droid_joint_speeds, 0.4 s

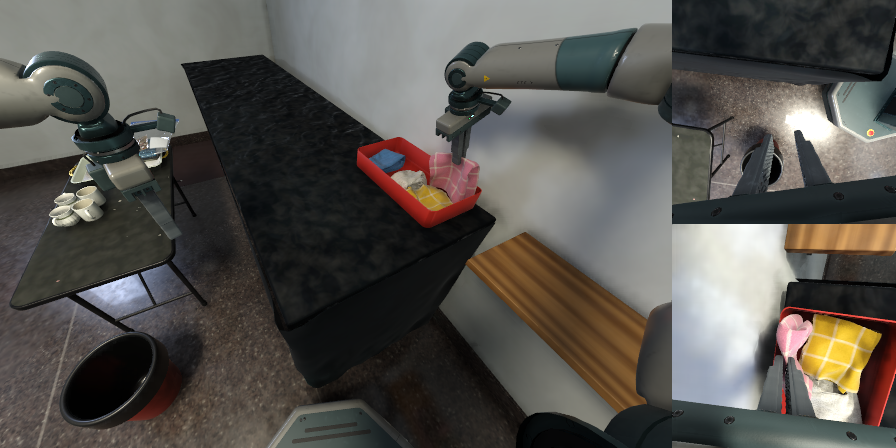R joints 116 40 -124 81 -89 82 14, 727 -429 147, 14 -34 -93, -36 86 -37, 6. L joints 123 55 -114 119 107 -84 7, 510 298 162, 0 0 -100, -79 -61 0, 33. Torso joints 547. Base. Head -6 46. Camera 136 -8 523, 69 -7 -72, -10 -100 0

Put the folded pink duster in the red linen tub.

[-0.02, -0.02, -0.04, 0.09, 0.04, -0.06, 0.10, 0.95, 0.00, 0.00, 0.00, 0.00, 0.00, 0.00, 0.00, 0.74, -0.001, 0.000, 0.000, 0.000, 0.00, 0.00]
